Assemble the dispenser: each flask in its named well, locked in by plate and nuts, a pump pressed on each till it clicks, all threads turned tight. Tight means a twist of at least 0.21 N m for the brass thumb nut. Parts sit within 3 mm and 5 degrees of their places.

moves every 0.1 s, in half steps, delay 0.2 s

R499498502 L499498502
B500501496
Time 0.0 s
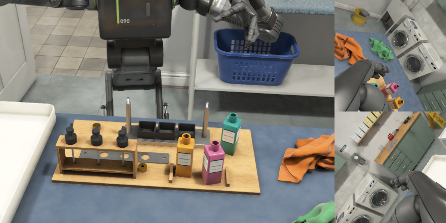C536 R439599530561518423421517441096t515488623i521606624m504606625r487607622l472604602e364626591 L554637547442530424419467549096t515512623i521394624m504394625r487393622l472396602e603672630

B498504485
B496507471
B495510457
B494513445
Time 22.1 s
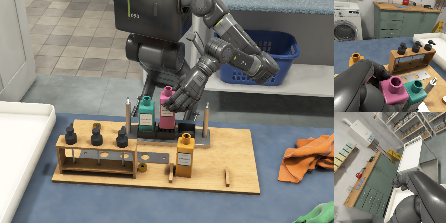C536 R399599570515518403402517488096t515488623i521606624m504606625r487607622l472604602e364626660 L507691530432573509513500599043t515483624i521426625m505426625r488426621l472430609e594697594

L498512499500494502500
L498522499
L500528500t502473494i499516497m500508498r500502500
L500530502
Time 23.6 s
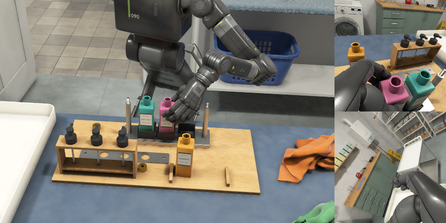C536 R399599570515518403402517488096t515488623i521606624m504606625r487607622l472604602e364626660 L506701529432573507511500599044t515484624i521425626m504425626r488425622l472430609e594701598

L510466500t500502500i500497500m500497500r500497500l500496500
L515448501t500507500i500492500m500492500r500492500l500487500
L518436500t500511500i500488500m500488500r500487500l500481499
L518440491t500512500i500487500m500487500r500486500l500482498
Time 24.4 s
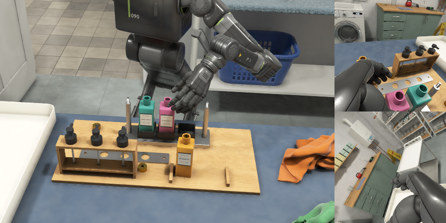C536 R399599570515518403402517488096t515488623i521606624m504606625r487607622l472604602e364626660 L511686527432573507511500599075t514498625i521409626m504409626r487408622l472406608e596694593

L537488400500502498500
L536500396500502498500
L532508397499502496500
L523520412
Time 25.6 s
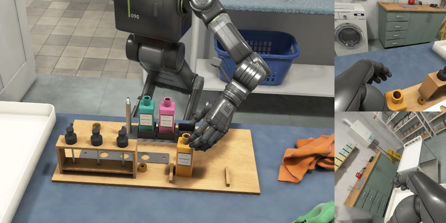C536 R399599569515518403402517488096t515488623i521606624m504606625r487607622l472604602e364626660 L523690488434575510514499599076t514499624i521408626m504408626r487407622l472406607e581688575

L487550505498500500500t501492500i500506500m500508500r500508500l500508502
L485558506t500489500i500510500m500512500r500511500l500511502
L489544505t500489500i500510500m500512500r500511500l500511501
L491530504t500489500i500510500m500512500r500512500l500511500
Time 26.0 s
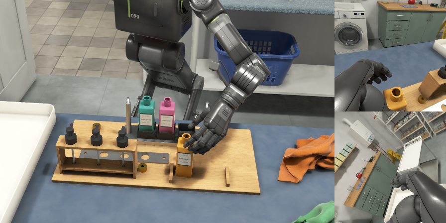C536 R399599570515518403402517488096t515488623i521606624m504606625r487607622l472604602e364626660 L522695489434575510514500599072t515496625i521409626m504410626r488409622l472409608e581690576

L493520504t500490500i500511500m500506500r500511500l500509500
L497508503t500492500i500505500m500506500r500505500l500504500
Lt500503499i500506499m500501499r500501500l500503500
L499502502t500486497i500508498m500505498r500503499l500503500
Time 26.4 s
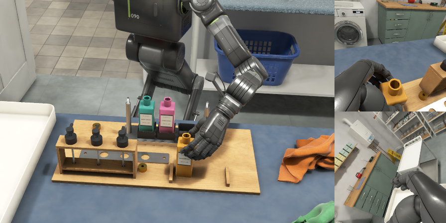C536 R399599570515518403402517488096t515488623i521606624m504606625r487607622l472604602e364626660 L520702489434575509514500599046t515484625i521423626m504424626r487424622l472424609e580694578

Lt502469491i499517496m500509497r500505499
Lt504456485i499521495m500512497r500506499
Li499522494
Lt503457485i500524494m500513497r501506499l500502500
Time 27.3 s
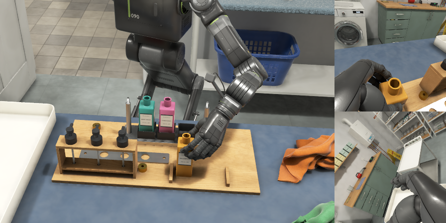C536 R399599570515518403402517488096t515488623i521606624m504606625r487607622l472604602e364626660 L520703489434575509514501599042t516482624i521425625m504426625r488426622l472429610e580694578

L499480502t499478496i500512498m500507499r500503499
L499464511t499479496
L502454524t500480496i500511498
L503450547t500480496m500506498
L505448571t500477495i500512498m500507498
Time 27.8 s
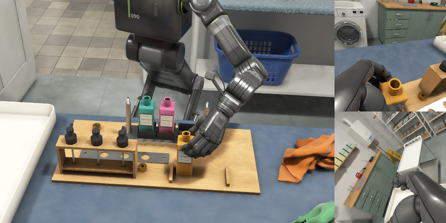C536 R398599569515518403402517488096t515488623i521606624m504606625r487607622l472604602e364626660 L520699490434575509514500599043t515483624i521426626m504426626r487426621l472429610e582692578

L507450587498498500500t501474494i499514497m500508498
L508456597t501472493i499515497
L506464599500498502500t501471493m501509498
L506474598e547498556
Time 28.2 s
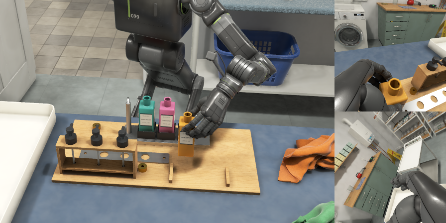C536 R399599570515518403402517488096t515488623i521606624m504606625r487607622l472604602e364626660 L521689504434575507513501599043t515483624i521426625m504426626r487426621l472430610e593690587

L504486592500500502500
L504500573500500500500
L502512551t500473493
L501520529
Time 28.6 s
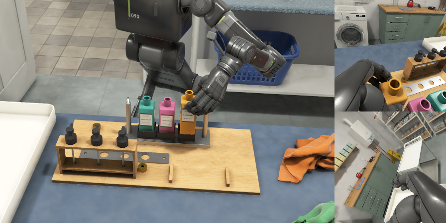C536 R399599570515518403402517488096t515488623i521606624m504606625r487607622l472604602e364626660 L522685521433574506511502599042t515483624i521425626m504426626r487426621l472430610e600691595

L499518513
hold
L500500500
hold
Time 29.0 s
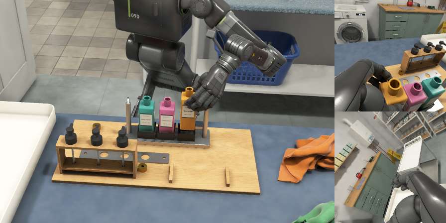C536 R399599570515518403402517488096t515488623i521606624m504606625r487607622l472604602e364626660 L523689528433574506511502599042t515483624i521425626m504426626r487426621l472430610e602694602

Lt501474494i500514497m500508498
L499500502
L499506502500498502500
L496512501500496502500
L498520500502496501500
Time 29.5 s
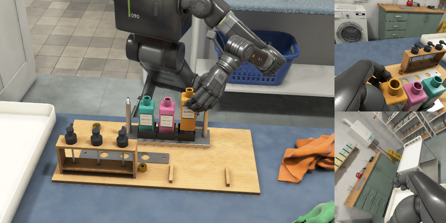C536 R399599570515518403402517488096t515488623i521606624m504606625r487607622l472604602e364626660 L523689528433574507511501599043t515483624i521425626m504425626r487426621l472430610e602694602

L498526500
L498528500
L498528500
L498522500
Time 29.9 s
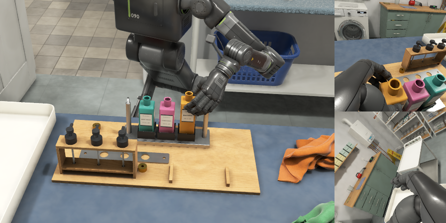C536 R399599570515518403402517488096t515488623i521606624m504606625r487607622l472604602e364626660 L523694528432573506509500600043t515483624i521425626m504425626r487426621l472430610e601697604

L500518502
hold
L500502500
hold
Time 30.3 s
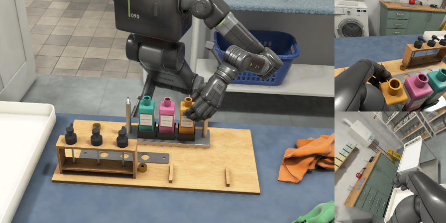C536 R399599570515518403402517488096t515488623i521606624m504606625r487607622l472604602e364626660 L523698528432573506509500600043t515483624i521425626m504425626r487426621l472430610e600699606

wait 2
L498498500t500487498i500507499m500504499r500502500
Lt499500500i500501500m500501500r500501500
L498496500t500501500i500499500m500499500r500499500l500499500
L500494502t500501500i500498500m500498500r500498500l500498500
L502484501t500501500i500497500m500497500r500497500l500497500
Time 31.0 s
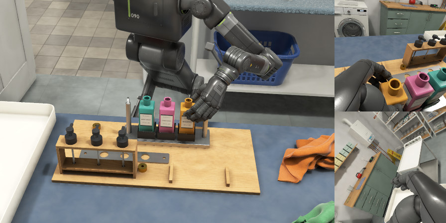C536 R399599570515518403402517488096t515488623i521606624m504606625r487607622l472604602e364626660 L523698528432574506509500600046t515485625i521425626m504425626r487425622l472429610e600699606

L506470500t500502500i500497500m500497500r500497500l500496500
L510452500t500507500i500493500m500493500r500492500l500487500
L515446501t500507500i500492500m500492500r500491500l500485500
L514450499t500505500
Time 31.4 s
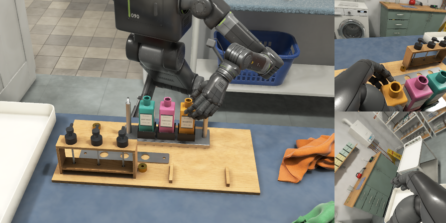C536 R399599570515518403402517488096t515488623i521606624m504606625r487607622l472604602e364626660 L524694528432573506509500600050t515487625i521421626m504422626r487422622l472426610e601698605

L510464500l501496499
L504478501
hold
hold
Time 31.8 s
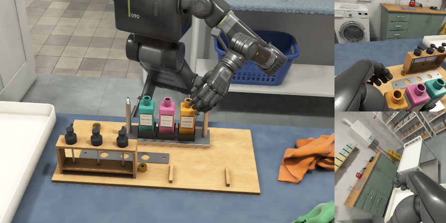C536 R399599570515518403402517488096t515488623i521606624m504606625r487607622l472604602e364626660 L526686528432574506509500600063t515493625i521414626m504414626r487414622l472412610e603693602

Lt500499500
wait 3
Lt500502500i499497500m500505498r500501500
Lt500508501i497490501m500519489r501516496l501507501
Lt500515500i496484499m501538468r502539478l504531496
Lt500517499i495485498m502535460r502541459l507549475
Lt501512498i497490498m502520462r501528456l505539455
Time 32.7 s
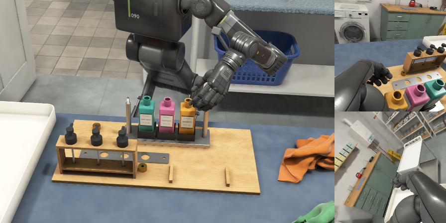C536 R399599570515518403402517488096t515488623i521606624m504606625r487607622l472604602e364626660 L526685528432573506509500600065t515497625i519407626m504428619r488424619l473416610e603693602

Lt500506498m501506479r501510469l502518460
Lr501502485l500501477
Lm500500497l500499491
L498496500t500494502i499503501r500499496l500499495
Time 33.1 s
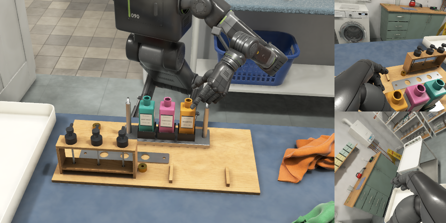C536 R399599570515518403402517488096t515488623i521606624m504606625r487607622l472604602e364626660 L527685528432573506509500600071t515511623i516395624m506456577r489460574l479463569e603693602

L498486499498504499500t500488501i499508501m500500499
L495474497497508495500t500485501i499512501
L487468491497514488500i500512499
L480466486496520483500t500497500i500504500
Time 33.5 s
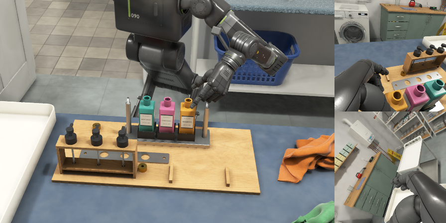C536 R399599570515518403402517488096t515488623i521606624m504606625r487607622l472604602e364626660 L526684528433574507511501599060t515503625i515402626m506456574r490460566l478461560e603690600

L475474482493526479500t500498499i500502499
L474484480492528477500t499499499i500501499
L472492480492530477500
L470496481492530477500t500500499
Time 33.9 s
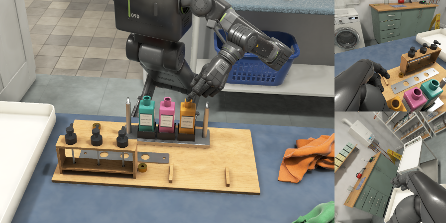C536 R399599570514518403402517488096t515488623i521606624m504606625r487607622l472604602e364626660 L523679526442581512524502597049t515497624i515409625m506456574r490460566l478461560e603681593

L470500481490530478500t499500500
L470502481490530478500t500501500
L471506482492528475500t501500500
L471508482492528475500
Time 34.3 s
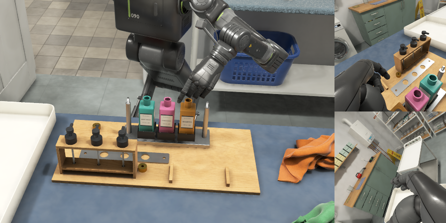C536 R399599570514518403402517488096t515488623i521606624m504606625r487607622l472604602e364626660 L519679521460590518544502590047t514496623i515411624m506456574r490460566l478461560e595679582

L473510484492530475500
L473512484492530477500
L474512486490530478500
L474514486490530478500
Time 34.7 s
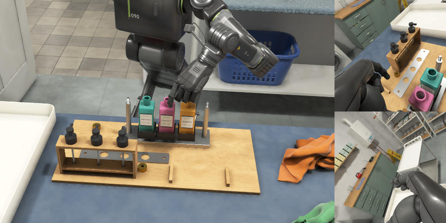C536 R399599570514518403402517488096t515488623i521606624m504606625r487607622l472604602e364626660 L514681517480596519562497578047t515496623i515411624m506456574r490460566l478461560e584678573

L476514487492530475500
L476516487492530475500
L476516487492528477500
L477518489490530478500
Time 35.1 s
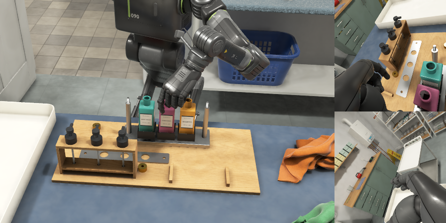C536 R398599570515518403402517488096t515488623i521606624m504606625r487607622l472604602e364626660 L509685514503599515578488561047t515496623i515411624m506456574r490460566l478461560e573675565

L479520489490530478500
L479522491492530475500
L479522491492528475500
L480522493492530475500
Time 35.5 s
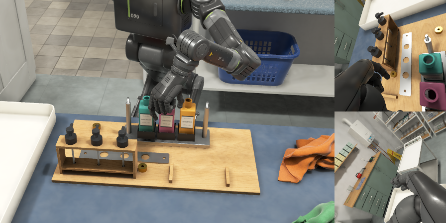C536 R398599570515518403402517488096t515488623i521606624m504606625r487607622l472604602e364626660 L505689511519598508586480547047t515496623i515411624m506456574r490460566l478461560e567674562

L482522492492530477500
L484524494492530477500
L484526494490530478500
L484526496490530478500
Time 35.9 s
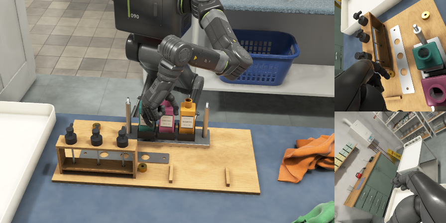C536 R398599570515518403402517488096t515488623i521606624m504606625r487607622l472604602e364626660 L501695508538593495590465527047t515496623i515411624m506456574r490460566l478461560e558672559

L486526495492530477500
L489528497492530477500
L489530497492530477500
L489530499492528477500
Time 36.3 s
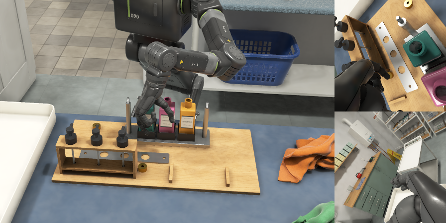C536 R398599570515518403402517488096t515488623i521606624m504606625r487607622l472604602e364626660 L499699506548586483587453513047t515496623i515411624m506456574r490460566l478461560e554672558

L492532500492526477500
L494534500493526479500
L496534501495520487500
L498530500496510493500
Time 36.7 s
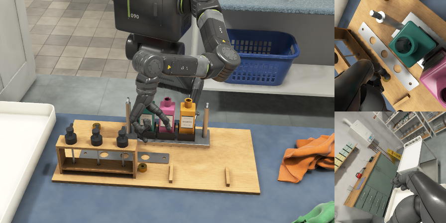C536 R398599570515518403402517488096t515488623i521606624m504606625r487607622l472604602e364626660 L497706505557576468580440499047t515496623i515411624m506456574r490460566l478461560e550673558

L500518502
L500506502
hold
hold
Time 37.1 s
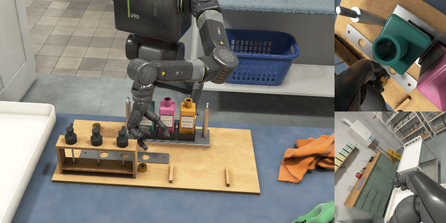C536 R398599570515518403402517488096t515488623i521606624m504606625r487607622l472604602e364626660 L497712504559570460575434494047t515496623i515411624m506456574r490460566l478461560e549675559

hold
hold
L502498501
hold
L502498501
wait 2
L503512503500502500500
L501528504
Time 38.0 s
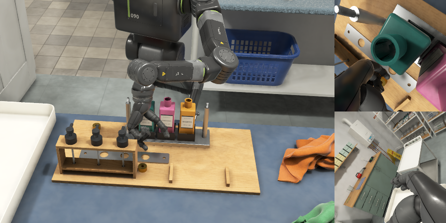C536 R398599570515518403402517488096t515488623i521606624m504606625r487607622l472604602e364626660 L497712504559571460575434494047t515496623i515411624m506456574r490460566l478461560e549675559

L501534504
L500530502
L509524502
L516514500
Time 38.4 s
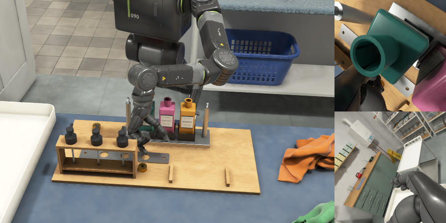C536 R398599570515518403402517488096t515488623i521606624m504606625r487607622l472604602e364626660 L497717504558571460575434493047t515496623i515411624m506456574r490460566l478461560e550677559

L529504499
L537500501
L555500499
L569502497502500500500
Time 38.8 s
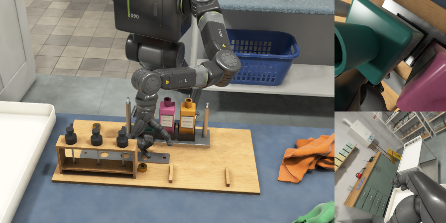C536 R398599570515518403402517488096t515488623i521606624m504606625r487607622l472604602e364626660 L500720504558571460575434493048t515496623i514409624m506456574r490460566l478461560e552679560

L579504495i502503501
L580506497i503504501
L580504497i503505501
L581504496i503505501e554488518
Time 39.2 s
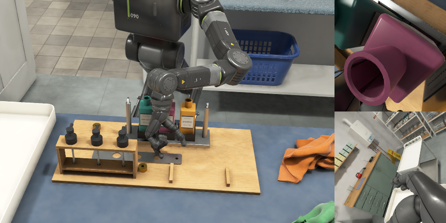C536 R398599570515518403402517488096t515488623i521606624m504606625r487607622l472604602e364626660 L512720504557572460576436492049t515496623i513408623m506456574r490460566l478461560e562679562

L580504497i503505501
L580504497
L580504497
L580502497
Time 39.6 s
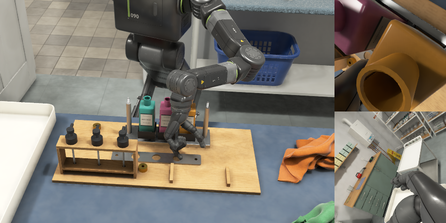C536 R398599570515518403402517488096t515488623i521606624m504606625r487607622l472604602e364626660 L526720503557572460576435493047t515495623i515410624m506456574r490460566l478461560e573677566

L580504497
L578504497
L580502497
L580502497i501503501
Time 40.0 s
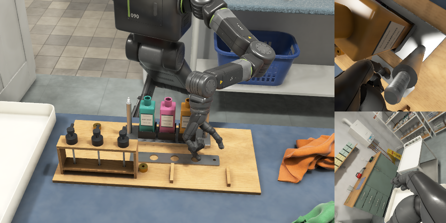C536 R398599570515518403402517488096t515488623i521606624m504606625r487607622l472604602e364626660 L542720501557572460576436493047t515496623i516411624m506456574r490460566l478461560e584674571

L580502497
L576502498
L576502498
L571502497i501502500
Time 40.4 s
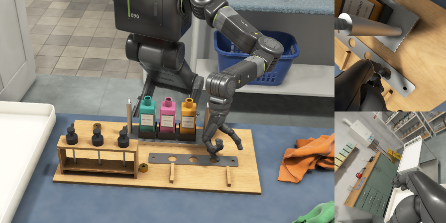C536 R398599570515518403402517488096t515488623i521606624m504606625r487607622l472604602e364626660 L555720501557572460576435493047t515496623i515412625m506456574r490460566l478461560e590673575

L553496497
L531488501
L513476501i500502500
L502466501
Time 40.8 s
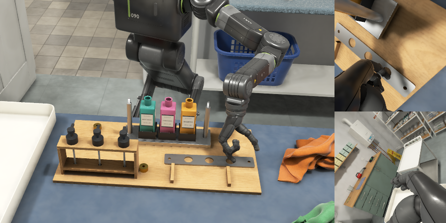C536 R399599570515518403402517488096t515488623i521606624m504606625r487607622l472604602e364626660 L567719500558572460576435492047t515496623i516412625m506456574r490460566l478461560e596670579

L499474502i499499499
Li499498499
hold
L498498500
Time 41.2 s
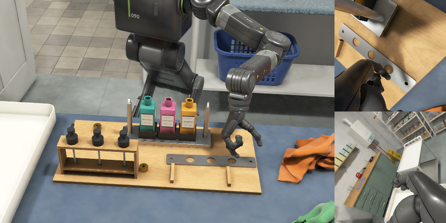C536 R399599570515518403402517488096t515488623i521606624m504606625r487607622l472604602e364626660 L568715500558571460575435493046t515496623i515413624m506456574r490460566l478461560e596669579

hold
L497492503
L493484506
L489480507
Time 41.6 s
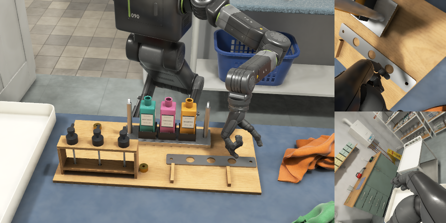C536 R399599570515518403402517488096t515488623i521606624m504606625r487607622l472604602e364626660 L568715500558571460575434493047t515496623i515411624m506456574r490460566l478461560e596669579

L487482507500498498500
L489486507
L493492504
hold
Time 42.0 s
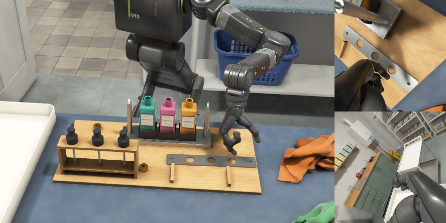C536 R399599570515518403402517488096t515488623i521606624m504606625r487607622l472604602e364626660 L566712501559571460575434493047t515496623i515411624m506456574r490460566l478461560e596668579

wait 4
L497496503
hold
hold
hold
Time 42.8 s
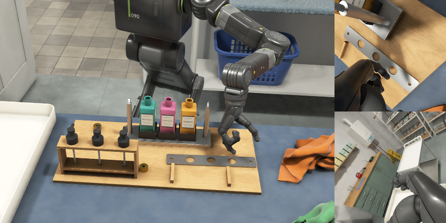C536 R399599570515518403402517488096t515488623i521606624m504606625r487607622l472604602e364626660 L565711501559571461575434493047t515496623i515411624m506456574r490460566l478461560e595668578

L500514502498500500500
L500528502
L501536504
L503532503
